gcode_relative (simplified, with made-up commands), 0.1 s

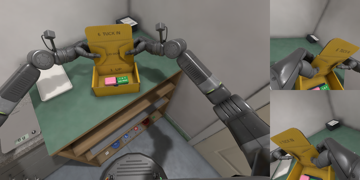R 582 6 991, -8 90 -44, 100 9 0, 4, tips 15 32 124, 21 50 125, 3 51 125, -12 56 121, -28 51 109. L 569 142 991, 8 -89 -44, -100 -9 1, 3, tips 15 -32 124, 22 -50 125, 4 -51 125, -12 -56 121, -28 -51 109. Base. Head -2 52. Camera 90 -15 1366, 58 -1 -82, -4 -100 -1

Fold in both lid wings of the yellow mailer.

T1 G91 G1 X0.0 Y0.0 Z0.0 A0.0 B0.0 C0.0 S6.0
T1 M100 (thumb) -0.1 -1.3 1.2
T1 M100 (index) 0.8 1.0 0.1
T1 M100 (middle) 0.0 2.0 0.2
T1 M100 (little) -0.1 1.0 0.1
T2 G91 G1 X0.0 Y0.0 Z0.0 A0.0 B0.0 C0.0 S0.0
T2 M100 (thumb) 1.0 -2.0 -2.0
T2 M100 (index) -1.0 1.5 -0.9
T2 M100 (middle) 0.2 0.9 -0.7
